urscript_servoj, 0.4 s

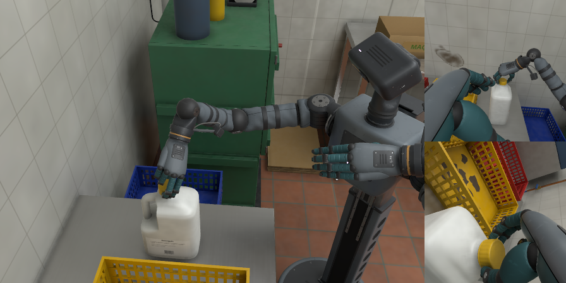R joints 77 40 -32 69 66 -87 -47, 595 -278 265, 33 -24 -91, 59 81 0, 40, tips 15 19 124, 24 74 125, 6 75 125, -10 41 64, -22 39 58. L joints 85 39 -16 111 101 -90 61, 343 59 472, -15 -73 -66, -87 41 -26, 96, tips 15 12 123, 21 -106 124, 4 -106 125, -13 -107 122, -28 -104 102. Torso joints 766. Camera 976 388 1073, -48 -59 -65, -77 64 -1
servoj([1.3514, 0.6933, -0.5672, 1.2082, 1.1520, -1.5228, -0.8219]) # right
rq_move(149) # right
set_thumb([0.015, 0.019, 0.124]) # right
set_index([0.024, 0.074, 0.125]) # right
set_middle([0.006, 0.075, 0.125]) # right
set_ring([-0.010, 0.041, 0.064]) # right
set_little([-0.022, 0.039, 0.058]) # right
servoj([1.4858, 0.6817, -0.2762, 1.9293, 1.7706, -1.5719, 1.0706]) # left
rq_move(0) # left
set_thumb([0.015, 0.012, 0.123]) # left
set_index([0.021, -0.106, 0.124]) # left
set_middle([0.004, -0.106, 0.125]) # left
set_ring([-0.013, -0.107, 0.122]) # left
set_little([-0.028, -0.104, 0.102]) # left
set_torso([0.766])

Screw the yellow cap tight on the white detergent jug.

servoj([1.3416, 0.6689, -0.6462, 1.3504, 0.8720, -1.5437, -0.3394]) # right
rq_move(189) # right
set_thumb([0.018, 0.049, 0.116]) # right
set_index([0.023, 0.059, 0.122]) # right
set_middle([0.005, 0.058, 0.120]) # right
set_ring([-0.010, 0.040, 0.059]) # right
set_little([-0.021, 0.040, 0.055]) # right
servoj([1.4851, 0.6813, -0.2767, 1.9288, 1.7698, -1.5714, 1.0696]) # left
